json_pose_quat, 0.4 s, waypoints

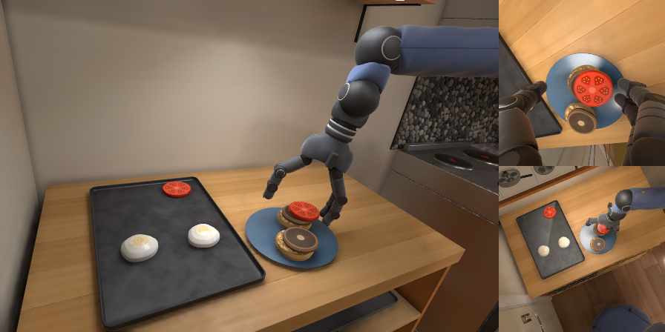R 674 -353 944, 18 16 -97, -74 -62 -24, 125, tips 0 -74 177, 15 73 178, -15 74 178. Base. Camera 402 183 1282, 58 -71 -41, -72 -67 14
{"arm": {"position": [0.674, -0.353, 0.944], "rotation": [0.112, -0.899, 0.420, -0.050], "gripper": 0.125, "thumb": [0.000, -0.074, 0.177], "index": [0.015, 0.073, 0.178], "middle": [-0.015, 0.074, 0.178]}, "base": [0.000, 0.000, 0.000]}

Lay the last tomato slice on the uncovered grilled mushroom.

{"arm": {"position": [0.693, -0.336, 0.947], "rotation": [0.094, -0.901, 0.421, -0.046], "gripper": 0.126, "thumb": [0.000, -0.075, 0.177], "middle": [-0.015, 0.073, 0.178]}, "base": [0.000, 0.000, 0.001]}
